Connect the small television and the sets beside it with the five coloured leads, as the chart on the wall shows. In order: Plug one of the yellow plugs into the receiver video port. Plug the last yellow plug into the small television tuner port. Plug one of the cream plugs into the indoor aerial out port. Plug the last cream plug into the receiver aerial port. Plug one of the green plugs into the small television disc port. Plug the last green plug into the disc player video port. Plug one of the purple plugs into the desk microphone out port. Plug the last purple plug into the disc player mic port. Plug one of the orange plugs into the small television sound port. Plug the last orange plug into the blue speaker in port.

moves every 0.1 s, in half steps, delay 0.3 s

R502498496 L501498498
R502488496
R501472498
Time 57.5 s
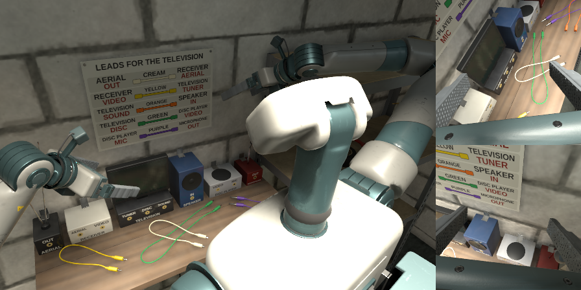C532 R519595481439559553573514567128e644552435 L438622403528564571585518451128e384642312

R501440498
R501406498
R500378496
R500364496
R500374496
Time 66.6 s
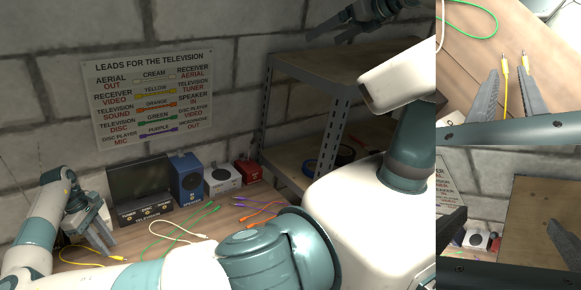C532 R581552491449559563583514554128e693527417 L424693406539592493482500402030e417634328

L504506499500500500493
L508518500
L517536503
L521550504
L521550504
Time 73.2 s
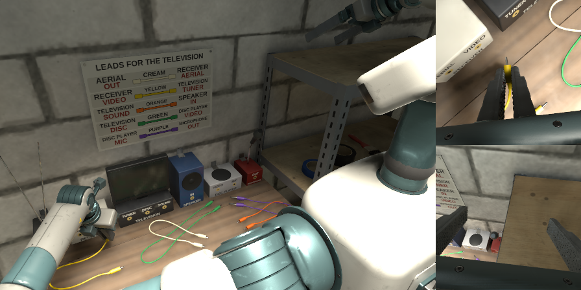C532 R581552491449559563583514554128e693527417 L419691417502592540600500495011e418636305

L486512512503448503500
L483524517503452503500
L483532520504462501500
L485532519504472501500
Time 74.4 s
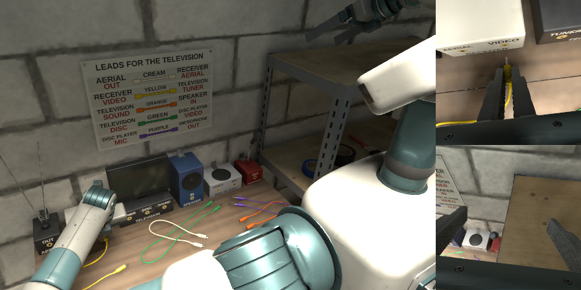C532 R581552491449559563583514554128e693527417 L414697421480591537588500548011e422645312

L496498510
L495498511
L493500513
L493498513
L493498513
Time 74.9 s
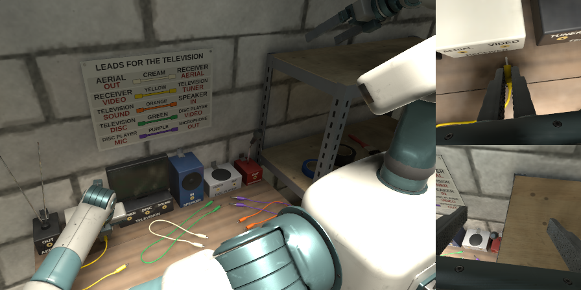C532 R581552491449559563583514554128e693527417 L414697422480591537588500548011e422646313

L493498513
L493498513
L493498513
L493498513
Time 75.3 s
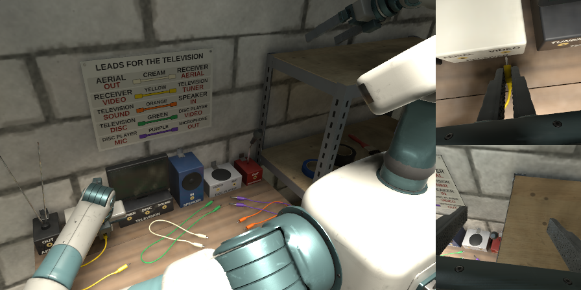C532 R581552491449559563583514554128e693527417 L413697424480591537588500548011e422646315

L493498513
L493498513
L492498517
L492498517
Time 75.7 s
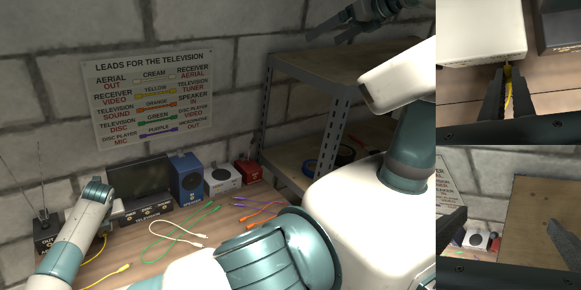C532 R581552491449559563583514554128e693527417 L411697426480591536588500548011e422646317

L490498519
L489498520
L490498516
L494498509
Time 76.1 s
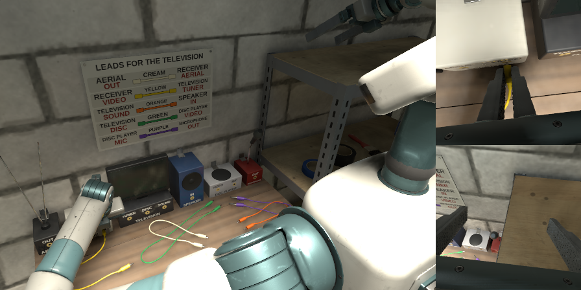C532 R581552490449559563583514554128e693527417 L411697428480591536588500548011e423646319

L499498501
L500498497
L501498496
hold
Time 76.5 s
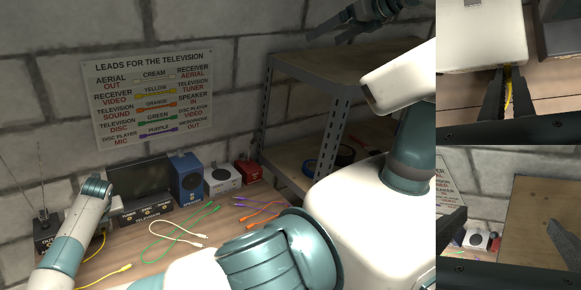C532 R581552490449559563583514554128e693527417 L410697429480591535588500548011e423646321

hold
hold
L501498499500500500519
hold
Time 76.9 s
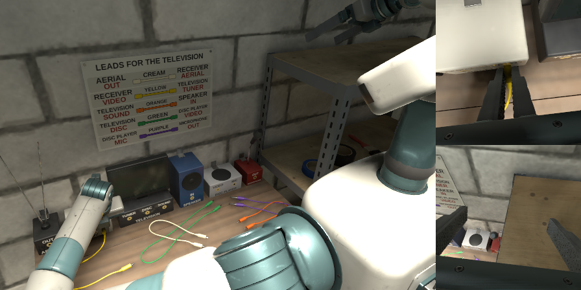C532 R581552491449559563583514554128e693527417 L410697429480591536588500548011e422646320

hold
hold
L503494497
L503482494
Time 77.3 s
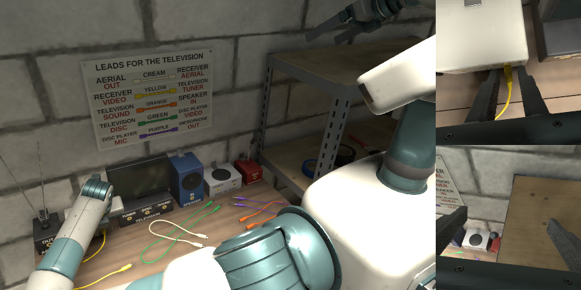C532 R581552491449559563583514554128e693527417 L410697429480591536588500548030e422646320

L507464490500504500500
L510440484500512500500
L515428476500524500500
L521434470500538500500
L525452466500548500500
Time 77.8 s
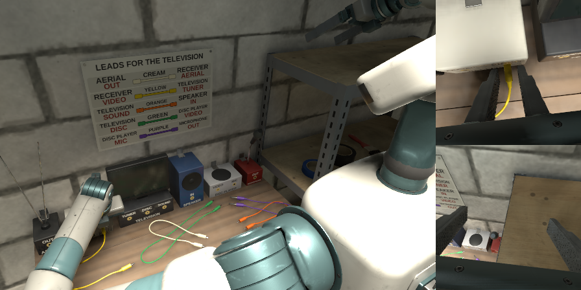C532 R581552491449559563583514554128e693527417 L410695428480591536588500548030e422646319

L528474460500552500500
L530490457500554500500
L532498456499556499500
L533500454499556499500
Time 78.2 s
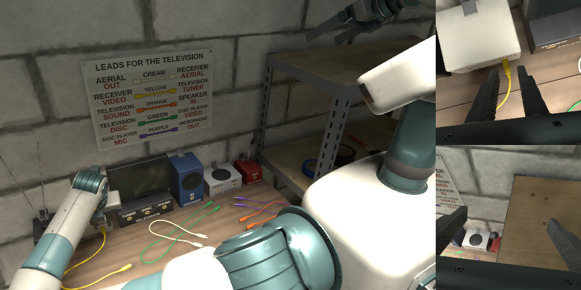C532 R581552491449559563583514554128e693527417 L413686425486591539594500533030e419640315

L532502453499556499500
L532502453500556500500
L532502453500556500500
L533502451499556499500
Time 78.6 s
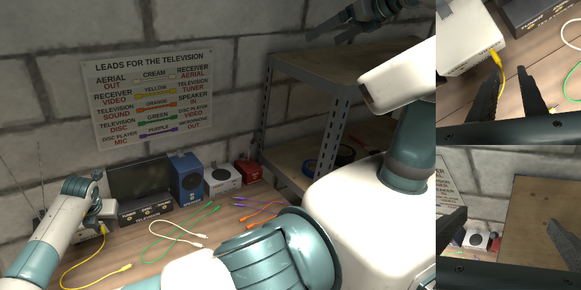C532 R581552490449559563583514554128e693527417 L418685418497591541600501505030e417635306

L533504451499556499500
L530502451499556499500
L530502451499556499500
L532502450499556499500
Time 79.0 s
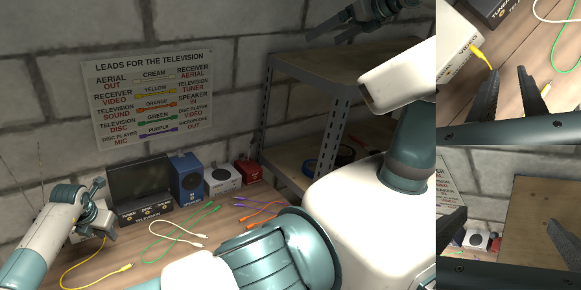C532 R581552490449559563583514554128e693527417 L422686411509591540597501475030e416631300

L532502450500556500500
L532506450500556500500
L527516454500554500500
L522524463499550499500
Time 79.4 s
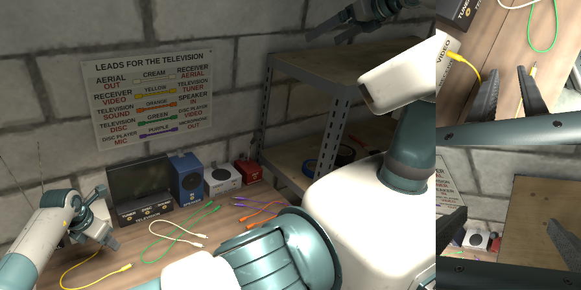C532 R581552491449559563583514554128e693527417 L427686404521592534586500448030e416628296

L517532474497540500500
L510530484497528500500
L506522491
hold
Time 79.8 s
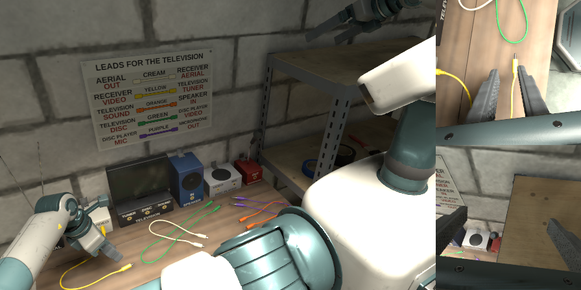C532 R581552490449559563583514554128e693527417 L431688397530592527567500426030e416627294

hold
hold
hold
hold
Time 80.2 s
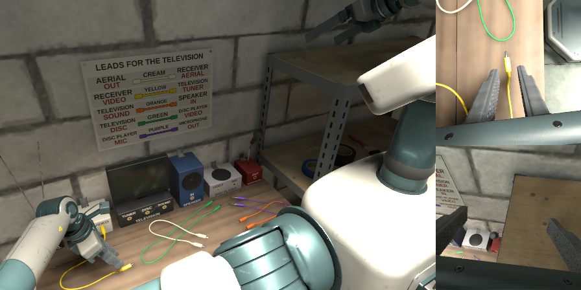C532 R581552491449559563583514554128e693527417 L432692395533592522558499418030e416629295

L503506503501500501493
L506516506
L513534510
L516546512
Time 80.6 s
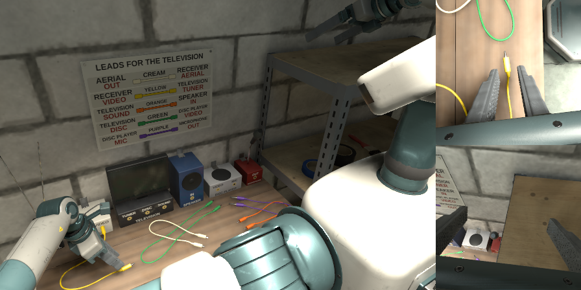C532 R581552490449559563583514554128e693527417 L432693395533592522558499418030e416629295

L519552512500502500500
L516548512
L514536508
L510524504501500501500
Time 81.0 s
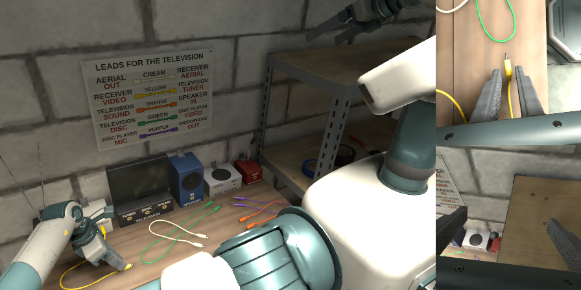C532 R581552490449559563583514554128e693527417 L434698397532592523558500418023e417631297

hold
L503504500
hold
hold
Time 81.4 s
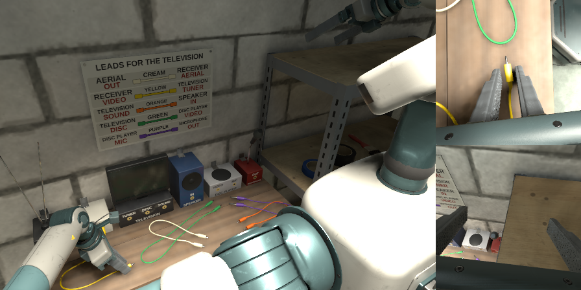C532 R581552491449559563583514554128e693527417 L436704398533592522557500418023e418635299

L501498499500500500477
L501498499
hold
hold
hold
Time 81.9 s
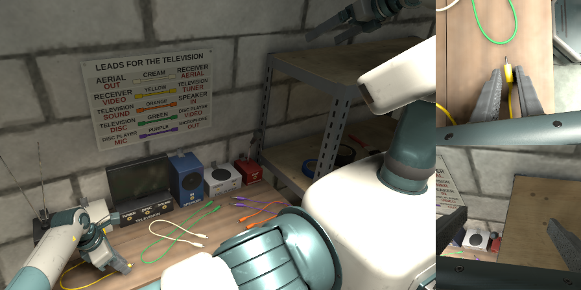C532 R581552491449559563583514554128e693527417 L436704398532592523557500418014e418636298

hold
L501486499
L501470499500498500500
L501444501500490500500
L501424504500480500500
L500426514500468500500
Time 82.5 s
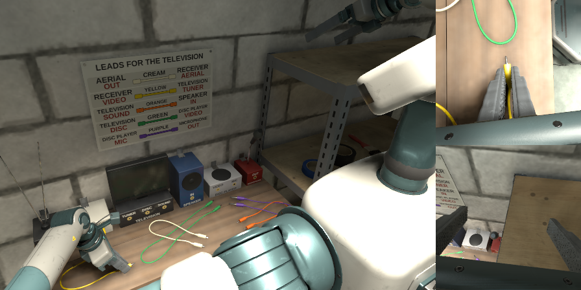C532 R581552491449559563583514554128e693527417 L436703398532592523557500418010e418636298

L500442523500458500500
L502464535501450499500
L501482545501446499500
L502492549501444499500
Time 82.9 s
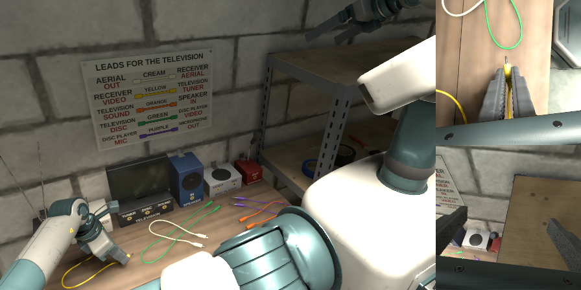C532 R581552490449559563583514554128e693527417 L436694400529592526566500425010e417632297

L502496552500444500500
L501498551501444501500
L501498551501444501500
L501500551501444501500
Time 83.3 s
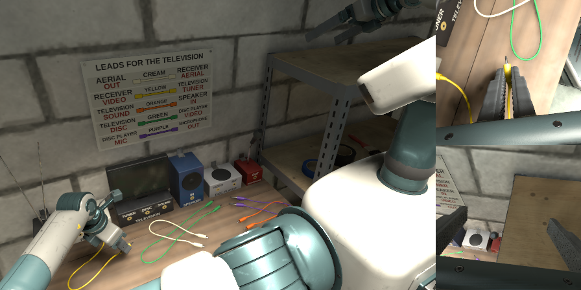C532 R581552491449559563583514554128e693527417 L436691406522592533584500446010e417632299

L499498550500444500500
L502498549500444500500
L499498550500442500500
L499498550501442501500
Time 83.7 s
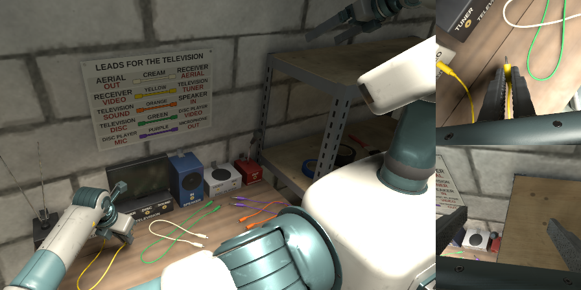C532 R581552491449559563583514554128e693527417 L435691414511592538596500473010e418637304

L501500548501442501500
L501500548501444501500
L499502547503444500500
L495510548504446501500
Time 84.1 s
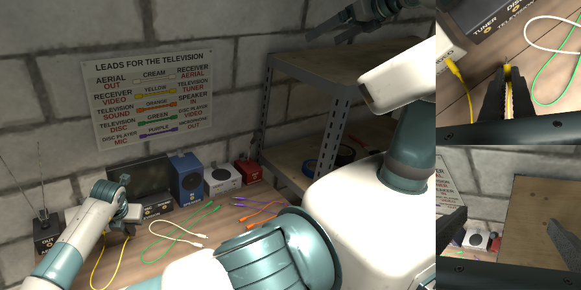C532 R581552491449559563583514554128e693527417 L435691422499592539600500503010e420643312

L492522545504450501500
L488532538503458503500
L488534530503470503500
L492524517503482503500
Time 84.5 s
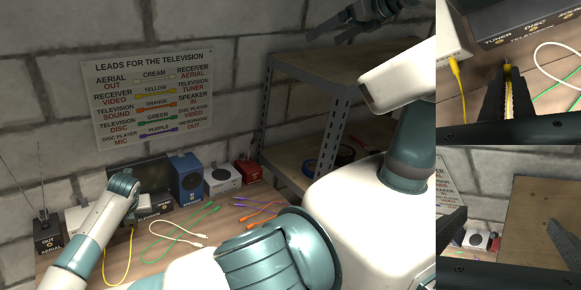C532 R581552491449559563583514554128e693527417 L435692430488592538595500532010e424649322

hold
hold
L499500499500498500500
hold
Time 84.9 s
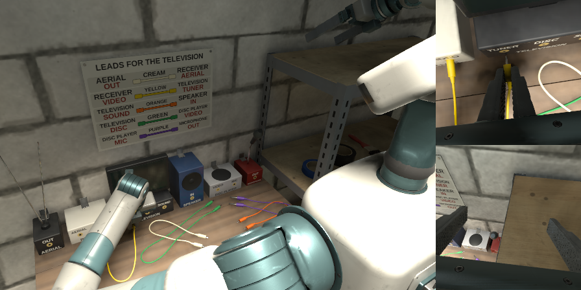C532 R581552491449559563583514554128e693527417 L433697435481591537589500546010e428654328

hold
hold
L499498501
L496498507
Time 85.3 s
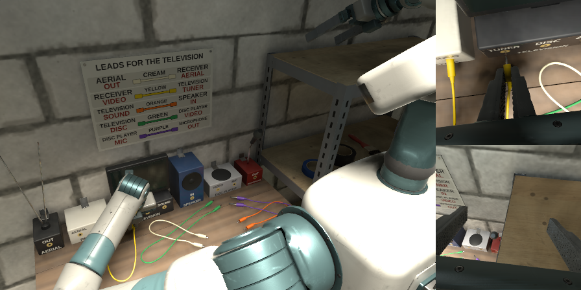C532 R581552491449559563583514554128e693527417 L433697435480591537588500547010e428654329

L493498510
L493498513
L492498511
L493496513
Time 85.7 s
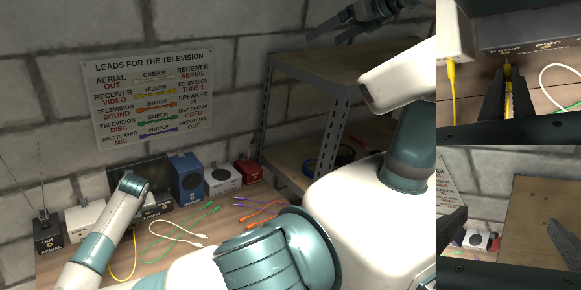C532 R581552491449559563583514554128e693527417 L432697435480591537588500547010e429654329

L493496513
L492496514
L490496516
L490496516
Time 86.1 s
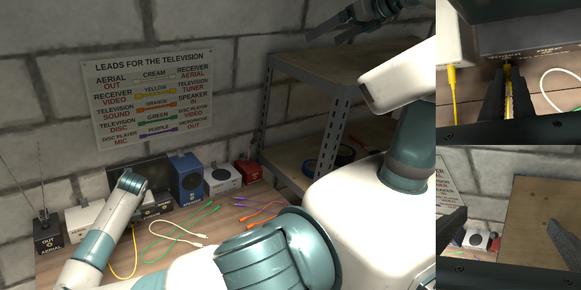C532 R581552491449559563583514554128e693527417 L431697437480591536588500547010e429654331

L489496517
L489496520
L490498516
L497498506
